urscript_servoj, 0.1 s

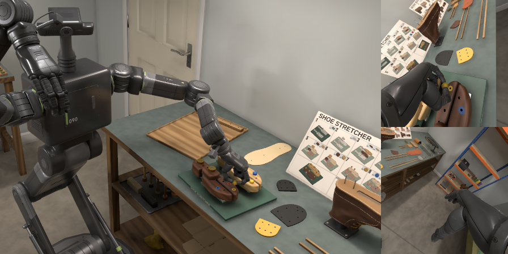R joints 128 48 -64 82 -94 115 -147, 423 -306 578, 0 0 -100, 100 0 0, 96, tips 15 -12 123, 21 106 124, 4 106 125, -13 107 122, -28 104 102. L joints 74 49 -80 91 42 -77 78, 578 317 101, 0 0 -100, -85 -52 0, 6, tips 18 -32 107, 19 -60 108, 7 -45 63, -10 -43 56, -22 -42 51. Torso joints 302. Base. Camera 1285 -775 1022, -58 67 -47, 73 68 6
servoj([2.2387, 0.8352, -1.1129, 1.4330, -1.6452, 2.0156, -2.5638]) # right
rq_move(0) # right
set_thumb([0.015, -0.012, 0.123]) # right
set_index([0.021, 0.106, 0.124]) # right
set_middle([0.004, 0.106, 0.125]) # right
set_ring([-0.013, 0.107, 0.122]) # right
set_little([-0.028, 0.104, 0.102]) # right
servoj([1.2988, 0.8618, -1.3934, 1.5914, 0.7370, -1.3445, 1.3561]) # left
rq_move(240) # left
set_thumb([0.018, -0.032, 0.107]) # left
set_index([0.019, -0.060, 0.108]) # left
set_middle([0.007, -0.045, 0.063]) # left
set_ring([-0.010, -0.043, 0.056]) # left
set_little([-0.022, -0.042, 0.051]) # left
set_torso([0.302])
set_base([0.000, 0.000, 0.0000])

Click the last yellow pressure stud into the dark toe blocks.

servoj([1.2960, 0.8600, -1.3942, 1.5895, 0.7348, -1.3425, 1.3578]) # left
rq_move(255) # left
set_thumb([0.018, -0.039, 0.103]) # left
set_index([0.020, -0.052, 0.104]) # left
set_little([-0.021, -0.041, 0.051]) # left
set_base([0.000, 0.000, -0.0005])
